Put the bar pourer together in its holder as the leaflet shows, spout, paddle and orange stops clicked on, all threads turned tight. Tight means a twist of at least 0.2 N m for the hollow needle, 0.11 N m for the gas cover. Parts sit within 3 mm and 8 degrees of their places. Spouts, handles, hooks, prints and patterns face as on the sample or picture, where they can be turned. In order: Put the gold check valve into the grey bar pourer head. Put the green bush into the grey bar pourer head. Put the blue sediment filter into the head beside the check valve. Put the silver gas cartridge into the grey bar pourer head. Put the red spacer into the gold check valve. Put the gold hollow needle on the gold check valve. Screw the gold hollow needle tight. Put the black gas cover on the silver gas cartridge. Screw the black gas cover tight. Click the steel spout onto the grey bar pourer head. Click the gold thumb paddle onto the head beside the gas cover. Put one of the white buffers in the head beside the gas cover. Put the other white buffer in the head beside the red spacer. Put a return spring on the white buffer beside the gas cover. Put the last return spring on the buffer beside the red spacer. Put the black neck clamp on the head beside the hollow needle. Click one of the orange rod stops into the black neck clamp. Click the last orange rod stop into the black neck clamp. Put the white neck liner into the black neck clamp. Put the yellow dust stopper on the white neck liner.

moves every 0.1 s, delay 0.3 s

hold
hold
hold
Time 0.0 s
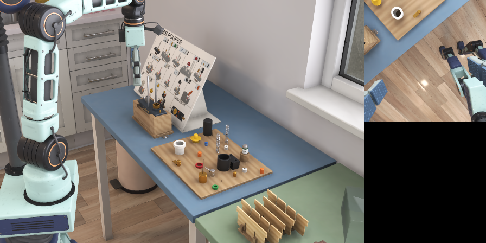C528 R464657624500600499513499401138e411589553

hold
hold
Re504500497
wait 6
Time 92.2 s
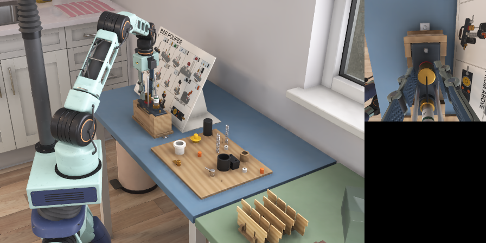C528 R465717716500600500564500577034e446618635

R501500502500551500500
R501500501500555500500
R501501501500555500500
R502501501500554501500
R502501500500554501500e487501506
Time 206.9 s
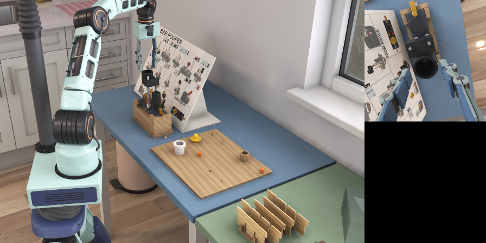C528 R466679715500600500414500449053e427613636

R520513471500502500500
R523520467
R525523465500502500500e500488484
R526525464
R525525464500502500500
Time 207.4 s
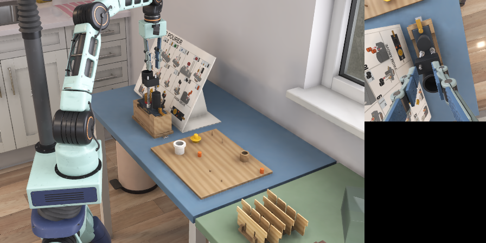C528 R476681702500600500412500452023e428606627

R526524464
R526524464499502500500
R526524463
R526524464500502499500
R526524464500502499500
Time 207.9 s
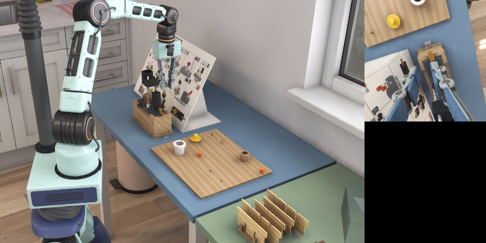C528 R489693684499600500411500454023e430602621

R526524464500502500500
R526525464500502500500
R526525464
R525524464499502499500
R525525465
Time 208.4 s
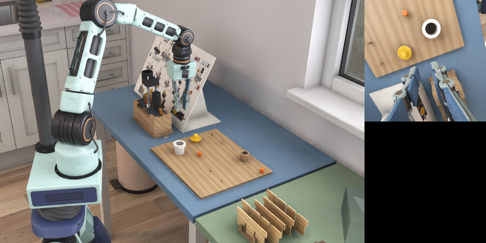C528 R503707664499600501409500458023e436601617

R524528467500502500500
R521531471500502500500
R514531481
R507530490
R503523496
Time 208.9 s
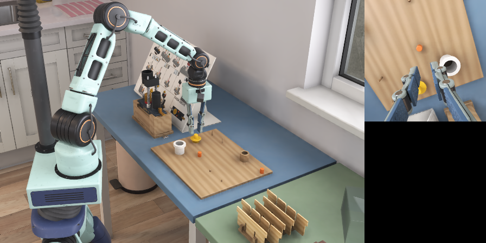C528 R517721645499600500408499461023e446604617

R501515499
R500507500
hold
R500500500
hold
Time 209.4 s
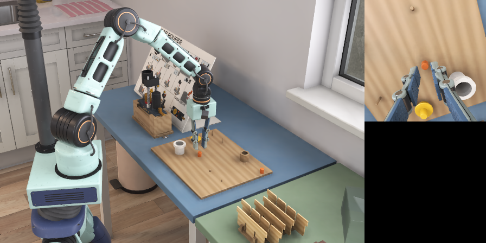C528 R520734641500600500408500461023e454609620

R500501500
R500505500
R500510500e502505506
R500514500
R500516501
R501514500
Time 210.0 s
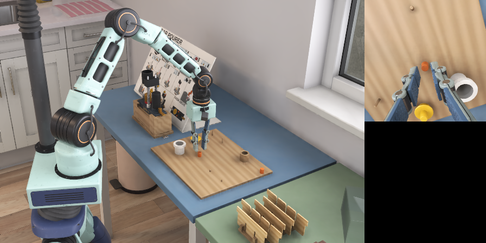C528 R520736641500600500408500461023e454610621

R500509500
R500504500
hold
hold
R500500500500500500485
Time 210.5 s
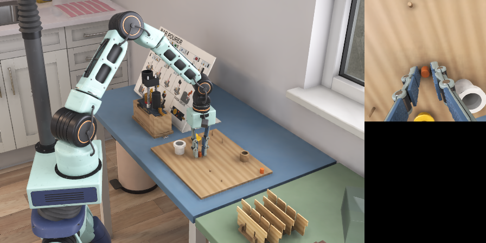C528 R520742641500600500408500461023e456613623

hold
hold
hold
hold
hold
hold
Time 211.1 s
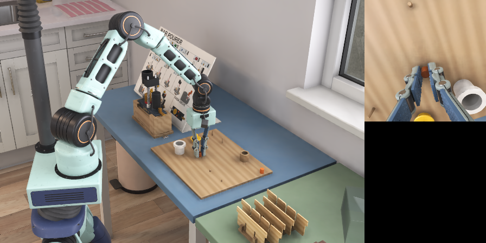C528 R520742641500600500408500461014e457613624

hold
R500492500
R498482502
R493472507
R488466514
R481466523
R476468529
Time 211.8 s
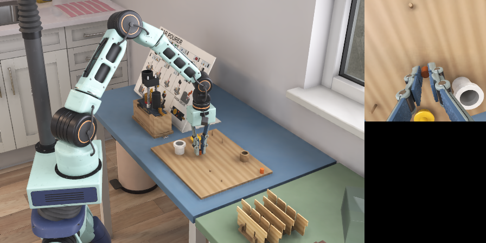C528 R520739641500600500408500461014e455611622

R474469533
R473469533
R472470533
R473471533
R473471533
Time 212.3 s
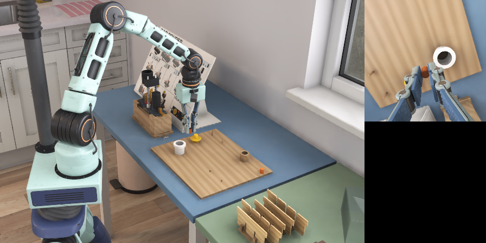C528 R509721654500600500408500461014e442604620

R473470533
R473470533
R473471533
R472470534
R473471533e488504508
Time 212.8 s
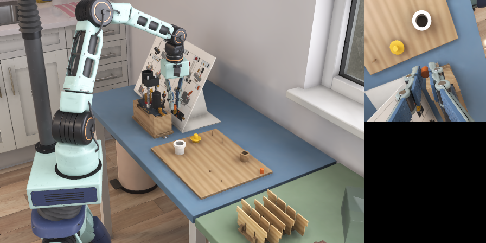C528 R492702674500600500408500461014e431601618

R473471533
R473471533
R476474529
R479480526
R483491521
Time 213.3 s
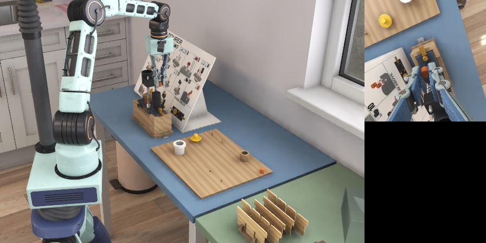C528 R477686692500600500408500461014e425603623

R488502515
R493509508
R498512503
R500508500
hold
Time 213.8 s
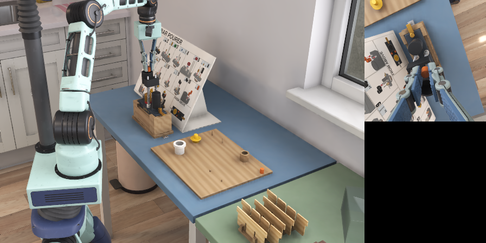C528 R468680704500600500408500461014e423606628

hold
hold
hold
R501502501
R501505501
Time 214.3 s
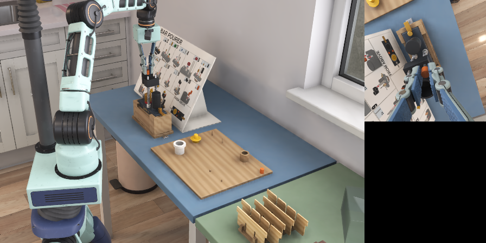C528 R467683704500600500408500461014e423606628

R500506500
R500506500
R500505500
R500506500
R500506500
R500506500
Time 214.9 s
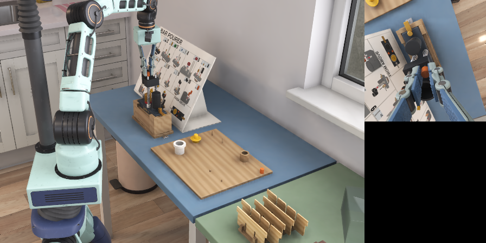C528 R468685704500600500408500461014e423606628

R500505500
R500505500
R500506500
R500507500
hold
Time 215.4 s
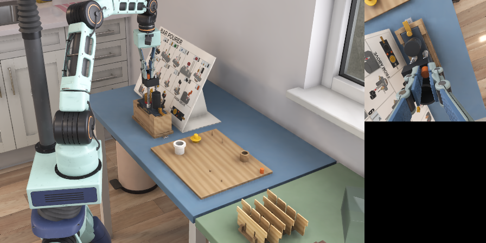C528 R467688704500600500408500461014e423607628

hold
R500510501
R500514500
R500517500
R500519501
R500520501
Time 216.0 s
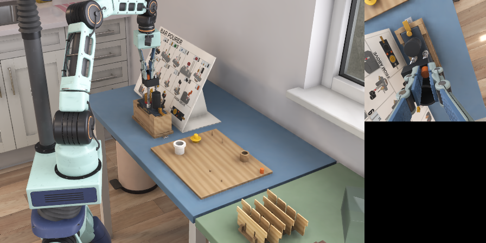C528 R467688704500600501408501461014e423607628

hold
hold
R500515501
R500510501
R500505501
R500501501499500501510
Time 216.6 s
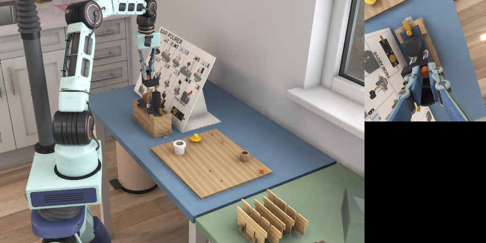C528 R467689704501600502408501461014e423606628

R500500500499500500505
R500500500500500500500
hold
hold
hold
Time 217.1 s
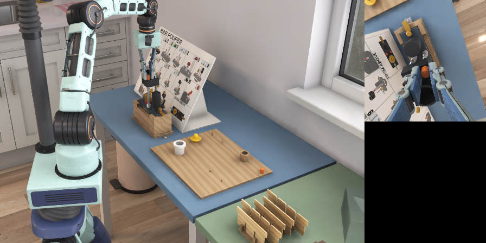C528 R467689704500600500408500461019e423607628

hold
R500492500
R501483500
R504475497
R509474493500498500500
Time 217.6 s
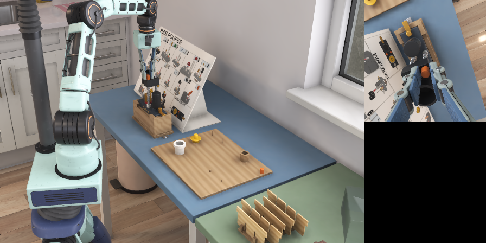C528 R467687704500600500408500461019e423606628

R516482487500496500500
R522495481500495500504
R529507475500494500500
R534514471500492500500
R537517470500492500500
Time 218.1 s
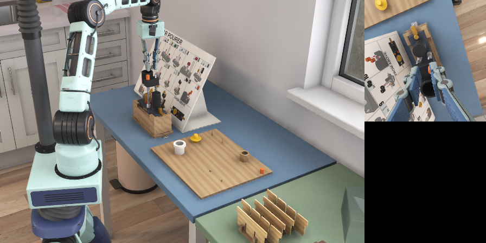C528 R473677700500600500409500458019e425605625

R538518469500492500500
R538518469499492499500e511500496
R537518469499492499500e512501498
R536518469500491499500e515501497
R538518468500492499500
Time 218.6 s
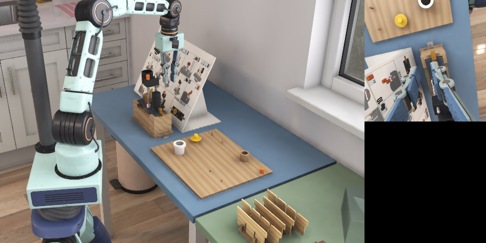C528 R492685684499600500416500445023e432602620

R538517469500492500500
R538517469500492500500
R538518469500492499500
R537518469500492499500
R537518469500491499500
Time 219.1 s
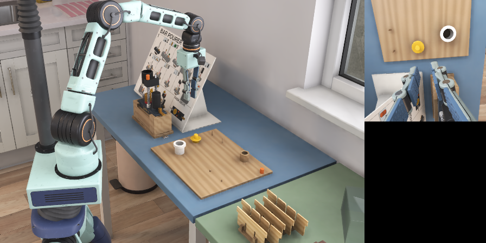C528 R513695667499600500426500432023e441603618

R538518469500491499500
R538517469500492500500
R538517469500492500500
R538518468500492499500
R537518468500492499500
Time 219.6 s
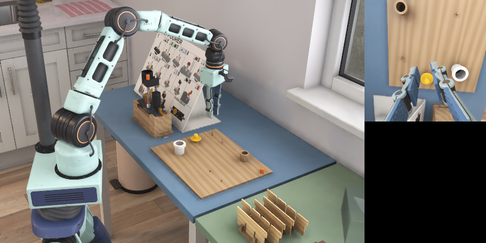C528 R535706648499600500439500421023e458609617

R538517468500492499500
R539517468500492499500
R538518469500492499500
R537518469500492499500
R536519470500492499500
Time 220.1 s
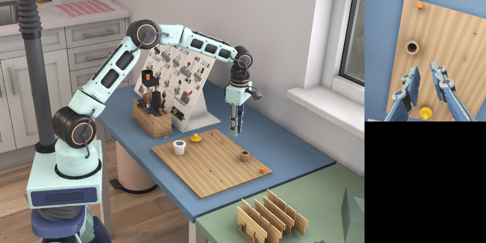C528 R554715632499600500451500413023e471617613

R534520472500493499500
R527524478500494499500
R517526486500496499500
R508522494
R503515498
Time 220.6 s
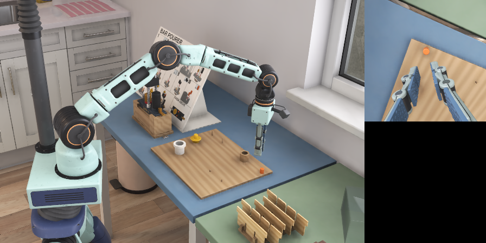C528 R574725616499600500464499407023e488631606

R501507499
hold
hold
R499505501
R499512501
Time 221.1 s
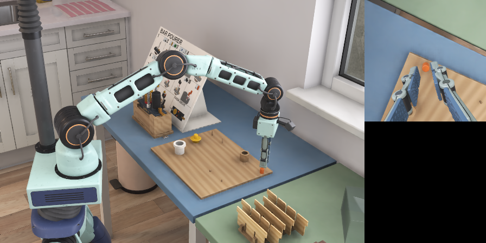C528 R577734613500600500467500406023e493638604

R499516501
R499517500
R500513500
R500509500
R500504500
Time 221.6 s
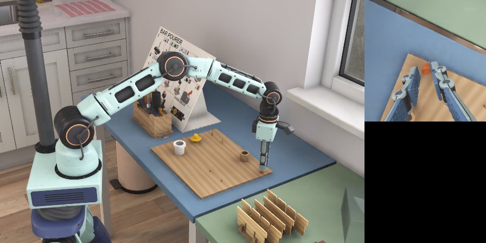C528 R576739614500600500467500406023e494639604

hold
R500500500501500500485
hold
R500500500500500500500
hold
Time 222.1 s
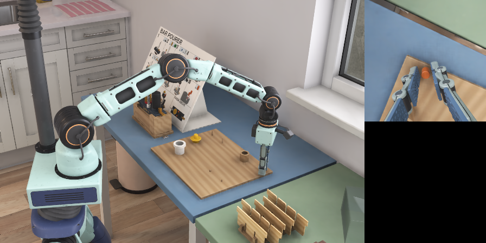C528 R576743614500600500467500406022e494641604

hold
hold
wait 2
R500492500
R498483502
R490475509e488483508
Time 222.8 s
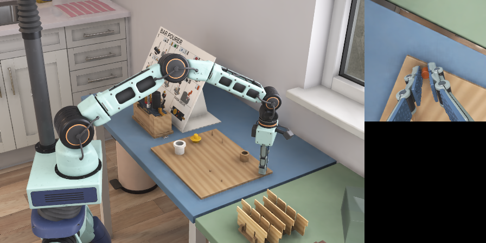C528 R576743614500600500467500406013e494641604

R481472518
R472473526
R467477531
R465479533
R464479534
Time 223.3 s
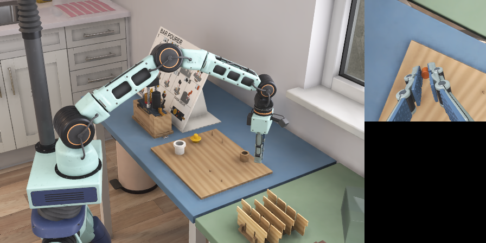C528 R571731619501600500467501406013e489633607

R464479533
R464479534
R465480533
R465480533
R465479534500499501500
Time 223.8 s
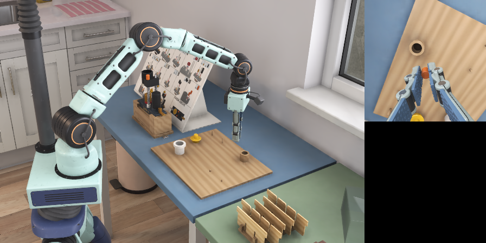C528 R549718639501600500466501406013e470616615

R465479534
R464479533500500501500
R464479534
R465479534
R465480533
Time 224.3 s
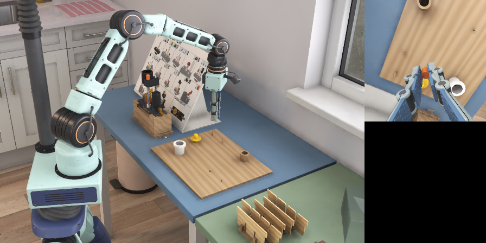C528 R532708655501600500467500406013e458610617

R464480533
R465479533e481497507
R465479534e482499508
R464479534e484500508
R465479533
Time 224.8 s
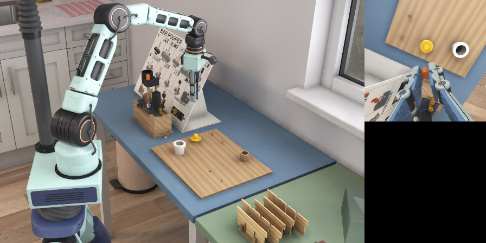C528 R512697674501600500467500406013e446605619

R465479533
R465480534
R465481533500500501500
R466482532
R471486528
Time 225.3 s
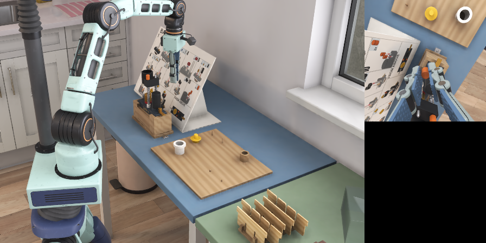C528 R493685692501600500467500406013e437605623

R476496523
R483505516
R491511509
R497512503
R500508500
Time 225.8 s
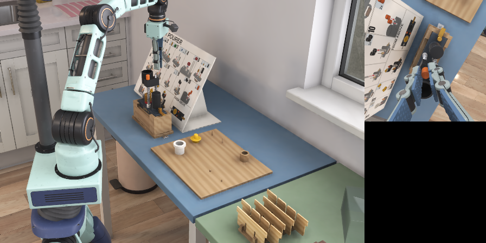C528 R476679708500600500467500406013e433610631

hold
R500500500
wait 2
R500502500
R500504500
R500506500
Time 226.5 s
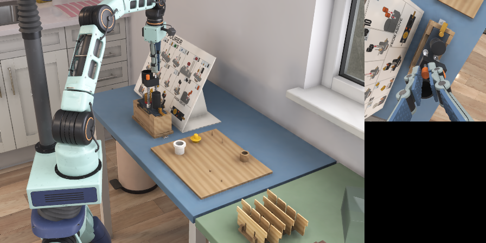C528 R475683708500600500467500406013e432610631

R500506500
R500506500
R500505500
R500505500
R500506500
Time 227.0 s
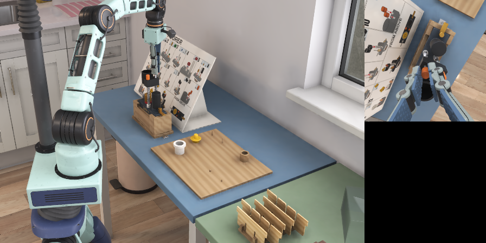C528 R475685708500600500467500406013e432610632

R500506500
R500506500
R500505500
R500506500
R500507500
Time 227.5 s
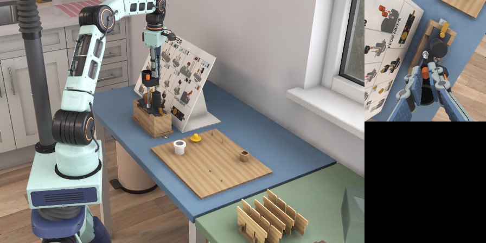C528 R475688708500600500467500406013e432610632

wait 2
R500510500
R500514501
R500518501
R499520501
hold
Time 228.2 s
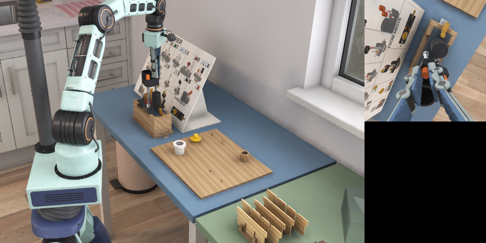C528 R475688708500600501467501406013e432610632

hold
R500515501
R500510501
R500505501
R499501500499500500510
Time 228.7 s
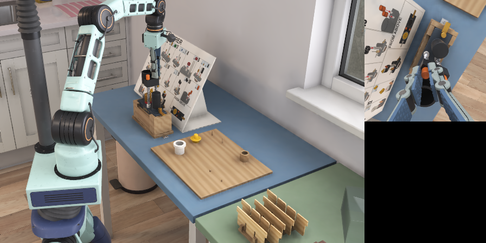C528 R476689708501600502467502406013e432610632

R499500500500500500506
hold
R500499500
hold
hold
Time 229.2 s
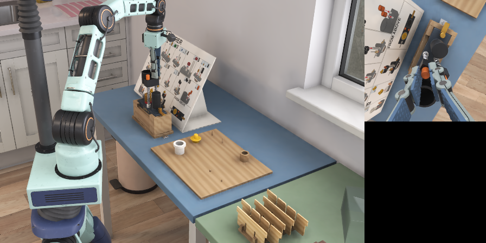C528 R475689708500600500467500406019e432610631

hold
R500492500
R501483500
R502474497500498500500
R503471492499496500500
R506479485500491500500
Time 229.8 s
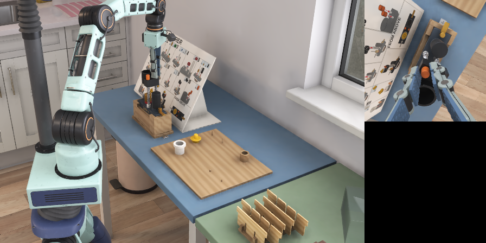C528 R475687708500600500467500406019e432610631

R509491478500487500537
R511502472500484500500
R512510470500483500500
R513514469500482500500
R513515469499482500500
